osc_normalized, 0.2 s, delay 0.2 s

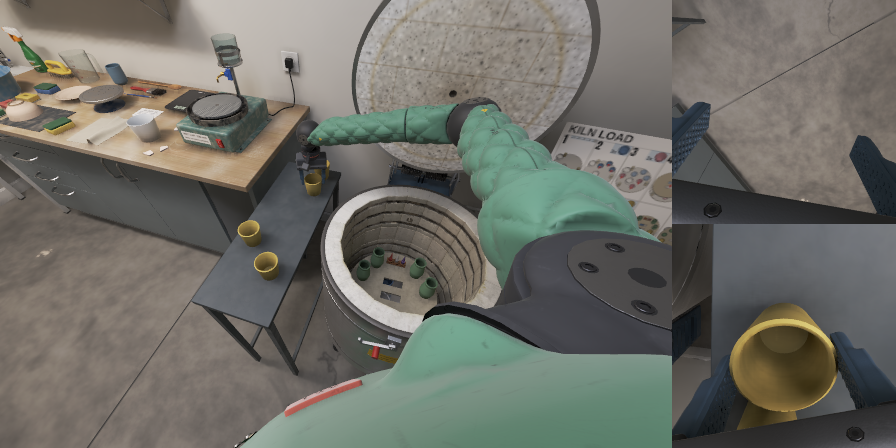R 866 -360 573, 0 0 -100, 43 90 0, 71. L 592 693 1052, 0 0 -100, 0 100 0, 110. Base. Head -30 50. Camera 129 -35 1267, 55 -32 -77, -50 -87 1

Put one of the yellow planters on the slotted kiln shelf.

[-0.014, -0.005, 0.051, 0.000, 0.000, 0.000, -0.16, 0.000, 0.000, 0.000, 0.000, 0.000, 0.000, -1.00, 0.000, 0.000, 0.000, 0.000, 0.000]
